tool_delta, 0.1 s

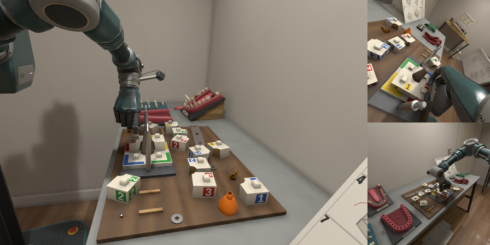R -145 238 555, 0 100 0, 18 0 -98, 10, tips 17 29 107, 19 63 109, 7 45 63, -10 42 56, -22 42 51. Camera 1151, 2 34 94, 100 -5 0

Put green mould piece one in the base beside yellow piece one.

R507495453500500492504t500498499i499505499m500498507r500498504l501498504
